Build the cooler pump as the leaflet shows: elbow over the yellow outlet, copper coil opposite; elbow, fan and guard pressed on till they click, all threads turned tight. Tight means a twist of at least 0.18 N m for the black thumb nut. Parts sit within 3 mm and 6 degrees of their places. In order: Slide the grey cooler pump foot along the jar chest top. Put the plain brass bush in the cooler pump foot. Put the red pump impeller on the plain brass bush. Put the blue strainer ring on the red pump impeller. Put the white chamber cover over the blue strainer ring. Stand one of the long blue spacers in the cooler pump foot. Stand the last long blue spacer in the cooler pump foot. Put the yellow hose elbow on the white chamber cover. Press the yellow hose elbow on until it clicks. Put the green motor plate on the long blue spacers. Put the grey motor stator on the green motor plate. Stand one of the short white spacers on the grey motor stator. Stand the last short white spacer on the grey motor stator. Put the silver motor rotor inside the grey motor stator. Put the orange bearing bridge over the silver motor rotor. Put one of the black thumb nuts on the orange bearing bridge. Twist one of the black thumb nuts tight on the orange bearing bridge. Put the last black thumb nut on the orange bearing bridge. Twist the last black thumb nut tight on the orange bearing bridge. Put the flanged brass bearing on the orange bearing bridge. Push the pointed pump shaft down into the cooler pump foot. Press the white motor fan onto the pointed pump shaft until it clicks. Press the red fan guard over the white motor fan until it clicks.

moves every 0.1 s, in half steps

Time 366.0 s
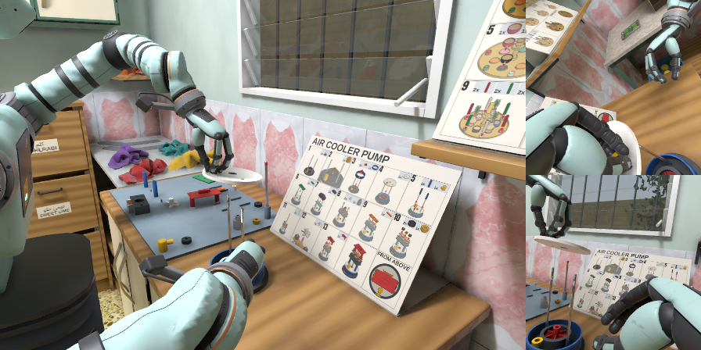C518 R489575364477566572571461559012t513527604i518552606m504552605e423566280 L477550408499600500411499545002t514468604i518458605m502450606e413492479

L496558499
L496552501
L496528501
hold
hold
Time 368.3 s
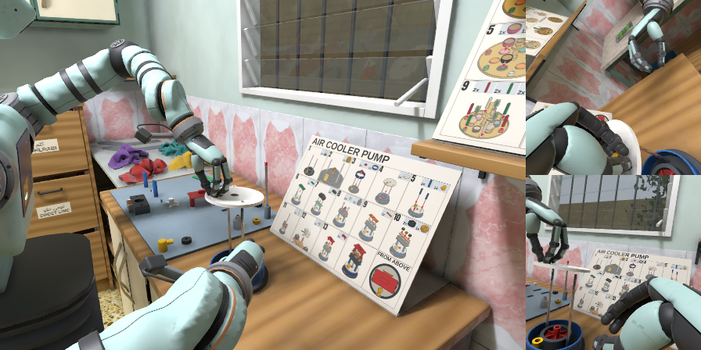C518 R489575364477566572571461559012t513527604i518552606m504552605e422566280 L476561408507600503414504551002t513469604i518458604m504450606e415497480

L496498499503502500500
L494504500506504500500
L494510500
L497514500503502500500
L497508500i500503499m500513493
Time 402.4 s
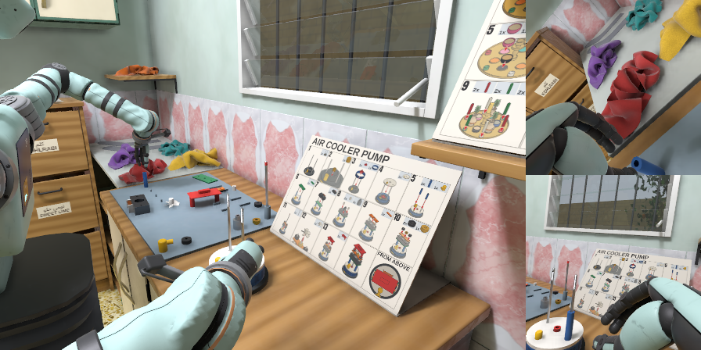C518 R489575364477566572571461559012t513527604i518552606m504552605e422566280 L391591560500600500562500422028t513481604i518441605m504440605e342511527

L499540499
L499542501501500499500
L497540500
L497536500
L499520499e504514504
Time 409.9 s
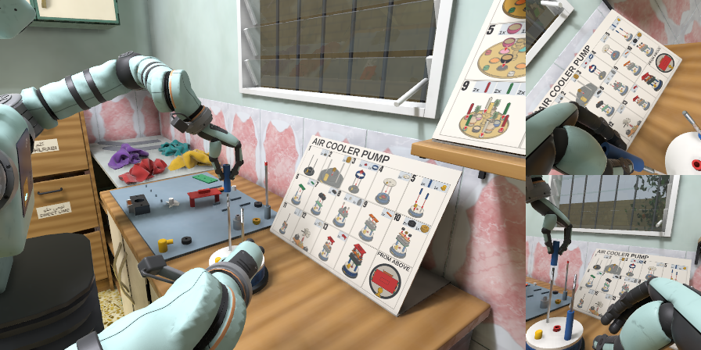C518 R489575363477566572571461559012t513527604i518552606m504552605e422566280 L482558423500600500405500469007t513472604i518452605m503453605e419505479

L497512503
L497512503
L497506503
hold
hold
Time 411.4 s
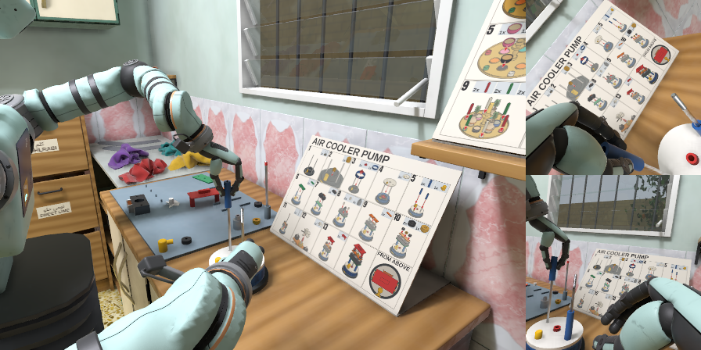C518 R489575363477566572571461559012t513527604i518552606m504552605e422566280 L482567423500600500405500469007t513471604i518451605m503453605e421510479

L499498499
hold
L499498501
L499500501
L497502503
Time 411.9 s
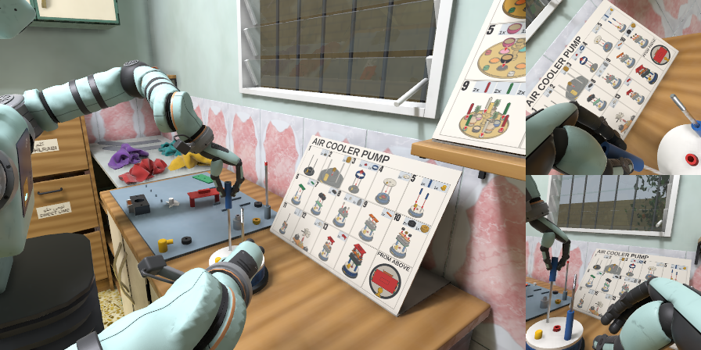C518 R489575363477566572571461559012t513527604i518552606m504552605e422566280 L482567423500600500405500469007t513471604i518451605m503453605e421510479

L496504501
hold
hold
L496498501
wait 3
L496506501493500499500
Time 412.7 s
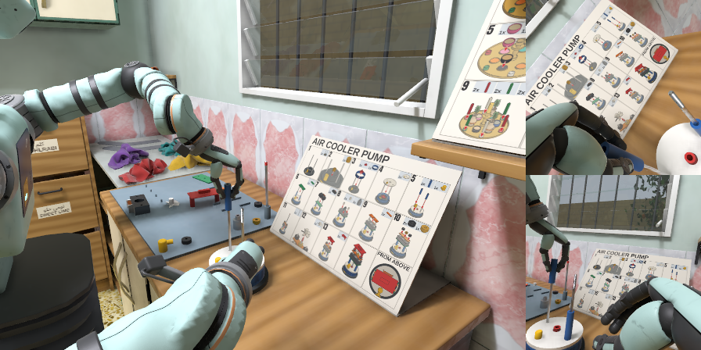C518 R489575363477566572571461559012t513527604i518552606m504552605e422566280 L482568423500600500405500469007t513471604i518451605m503453605e421510479

L497516503484500496500
L497522506482500493500
L494524506479500493500
L496524504479500493500
L497524503479500493500
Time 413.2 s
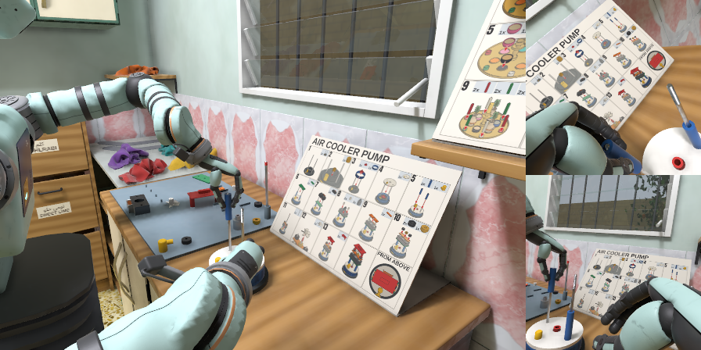C518 R489575363477566572571461559012t513527604i518552606m504552605e422566280 L482575423506598483405500469007t513471604i518451605m503453605e420518488

L496526504479500493500
L496526504479500493500
L496528501480500494500
L496532501484500496500i499507498m501504499
L496538501492500497500
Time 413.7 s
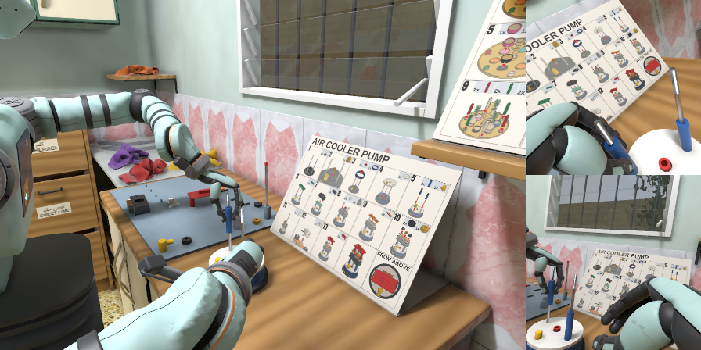C518 R489575364477566572571461559012t513527604i518552606m504552605e422566280 L482583424511593466405500469007t513471604i518451605m503452605e417530495

L497544500
L497544500
L496538501
L496522501
hold
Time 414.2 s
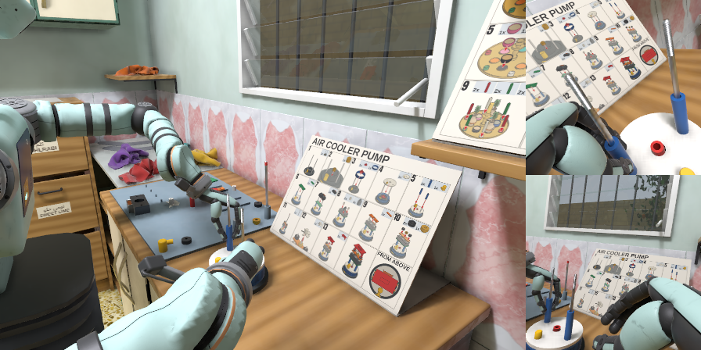C518 R489575363477566572571461559012t513527604i518552606m504552605e422566280 L482594424511593465405500469007t513471604i518451605m504452606e417538495

L497498500
Lt501489496i499507497m500505498
Lt501492498i499506498m500504499
Lt500497499i500502499m500501499
Lt500501500i500499500m500499500
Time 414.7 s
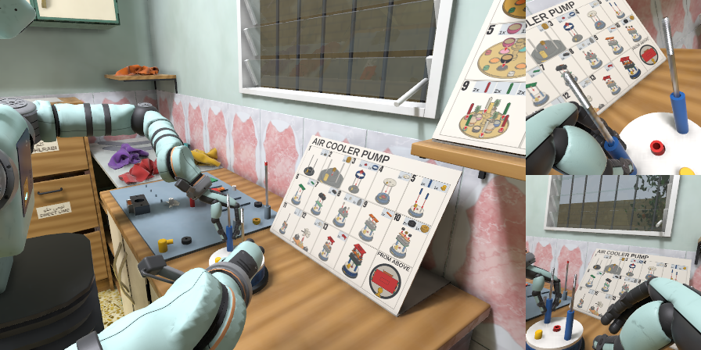C518 R489575363477566572571461559012t513527604i518552606m504552605e422566280 L482594424511593465405500469008t513472604i517451605m503452606e417538495

Lt500501500i500499500m500498500
Lt500502500i500498500m500497500
Lt500502500i500498500m500497500
Lt500505500i500494500m501492500
Lt500506500i500493500m500491500
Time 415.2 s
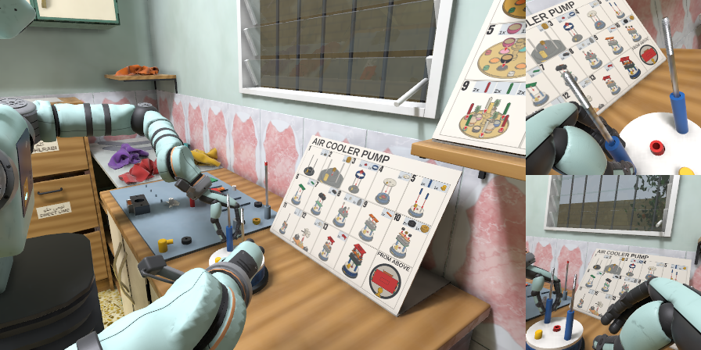C518 R489575363477566572571461559012t513527604i518552606m504552605e422566280 L482594424511593465405500469013t512474604i517448605m503449605e417538495

Lm500494500
hold
hold
hold
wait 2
L499470501
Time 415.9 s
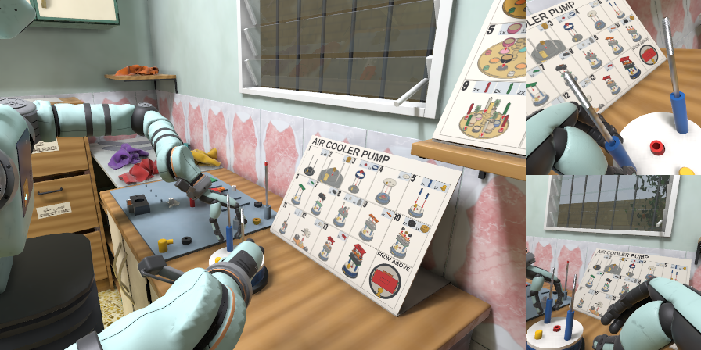C518 R489575363477566572571461559012t513527604i518552606m504552605e422566280 L482593424511593465405500468026t512480604i517441605m503442605e417538495

L499438501e501454501
L496414501
L494400500
L490394504
L482402507t500502500i500498500m500498500
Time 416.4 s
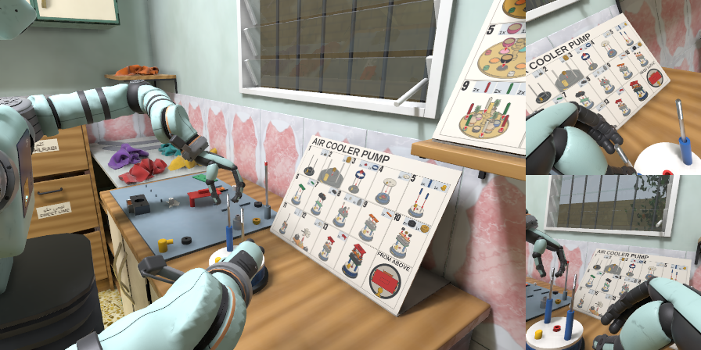C518 R489575363477566572571461559012t513527604i518552606m504552605e422566280 L481569424512593465405500468026t512480604i517441605m503441605e416522496

L473434510503510500500t500504500i500496500m500496500
L470468512506520497500
L470490512509526497500
L472502511510532499500
L469510511509536497500
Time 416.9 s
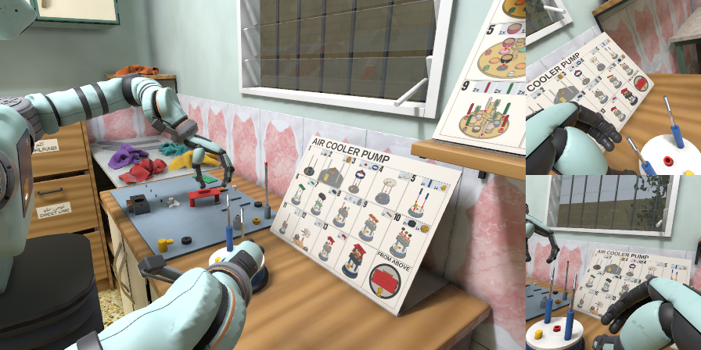C518 R489575363477566572571461559012t513527604i518552606m504552605e422566280 L473564427506595470400504491033t512483604i518438605m503438605e410518503

L465518512510536496500
L460524514510534496500
L459528515509534497500
L457530516510534499500
L456530515511534497500
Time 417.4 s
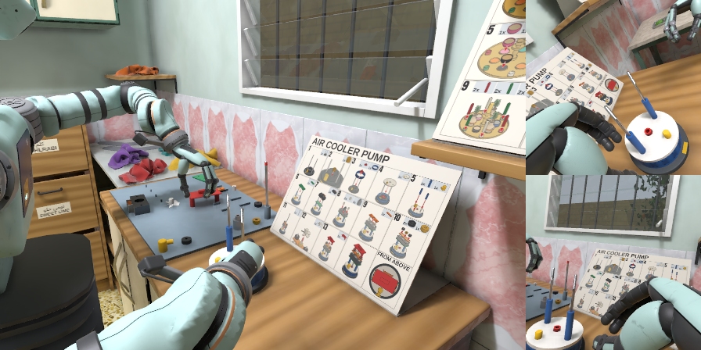C518 R489575363477566572571461559012t513527604i518552606m504552605e422566280 L463572431501598478403507525033t512483604i518438605m503438605e403525511

L457530514510536496500
L457530517509536497500
L457530516510534499500
L456530515510534499500
L456530515510536496500
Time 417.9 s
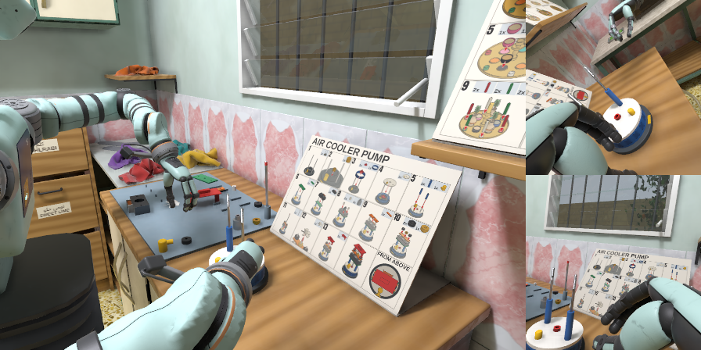C518 R489575363477566572571461559012t513527604i518552606m504552605e422566280 L451581436499599488417506556033t512483604i518438605m503438605e396530517

L456530515510536496500
L456530515511534497500
L456530515510534499500
L462526512510534499500
L466524511510532496500
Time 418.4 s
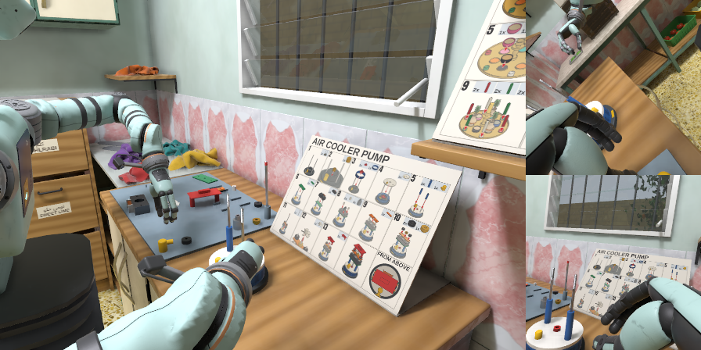C518 R489575363477566572571461559012t513527604i518552606m504552605e422566280 L441589439499600497438502578033t512483604i518438605m503438605e390533521

L473532510506522497500
L480536508503510500500
L487522504
hold
L497498500
hold
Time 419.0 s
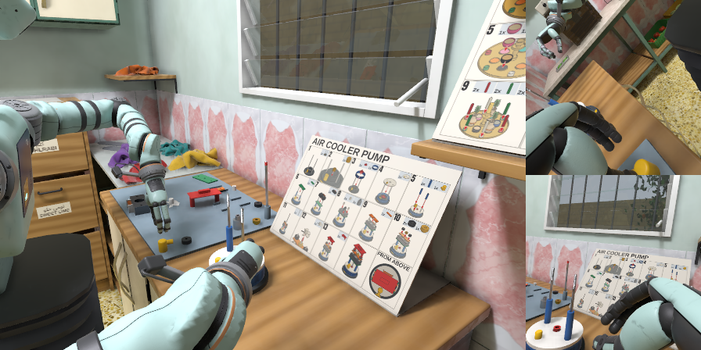C518 R489575363477566572571461559012t513527604i518552606m504552605e422566280 L437596441500600500446500584033t512483604i518438605m503438605e388537522

L499500501500502500500
L499512501
L499526501
L497532500500502500500
L497532500
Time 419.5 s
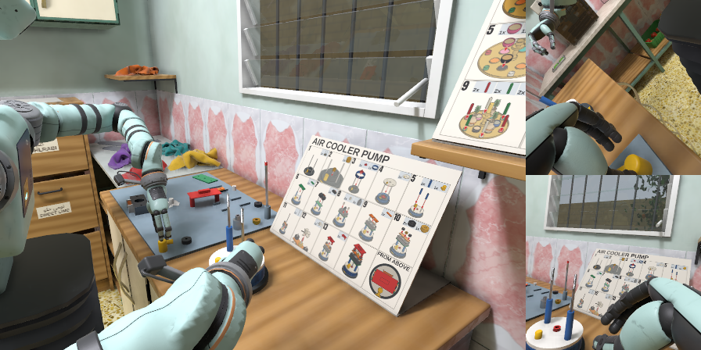C518 R489575363477566572571461559012t513527604i518552606m504552605e422566280 L437602441500600500448500585033t512483604i518438605m503438605e388541522

L496532501500502500500
L497530503
L497516500501502499500
L497502500
hold
Lt500496500i500503500m500503500
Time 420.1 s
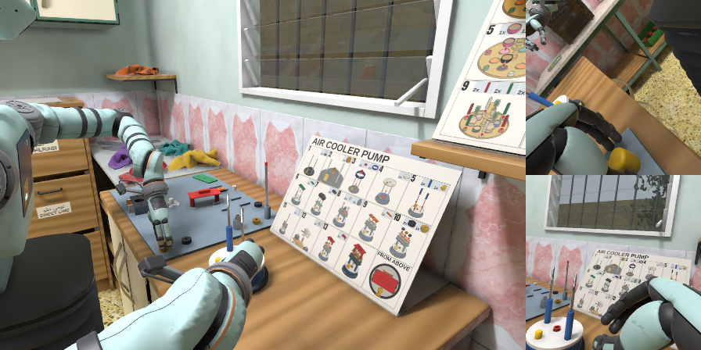C518 R489575363477566572571461559012t513527604i518552606m504552605e422566280 L437607441500600501449500586033t512483604i518438605m503438605e389545522

Lt500494500i500505500m500505500
Li500505500m500505500
Lt500495500i500505500m500506500
Lt500496500i500505500m500506500
Lt500496500i500505500m500506500
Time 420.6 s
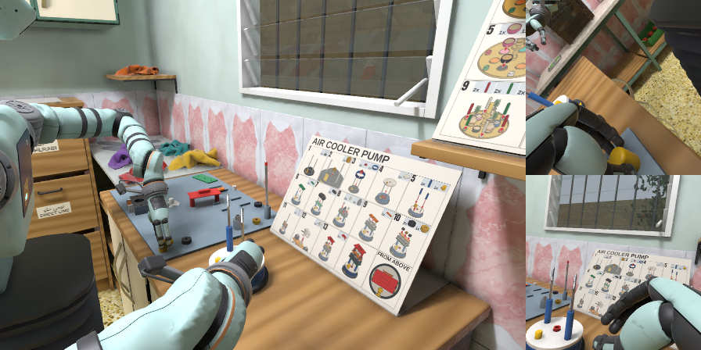C518 R489575363477566572571461559012t513527604i518552606m504552605e422566280 L437607441500600501449500586018t512476605i517445605m503446606e389545522

Lt500496500i500506500m500506500
Lt500501500i500506500m500500499
Lt500498500i500501500m500502499
Lt501492498i500503499m500504499
Lt501486496i500505497m500505498
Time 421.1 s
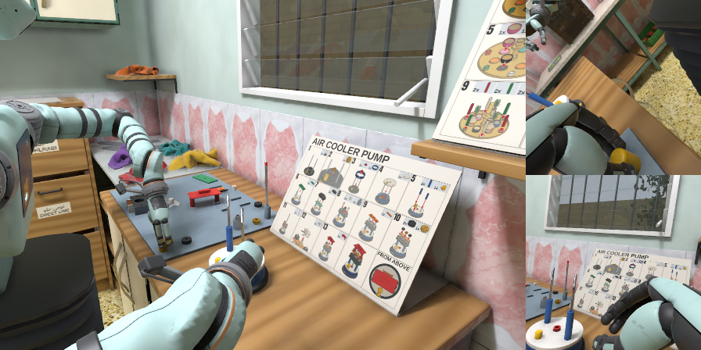C518 R489575363477566572571461559012t513527604i518552606m504552605e422566280 L437607441500600501449500586016t512477605i518448606m503447606e389545522

hold
Li500507498m501506498
hold
hold
L501472504
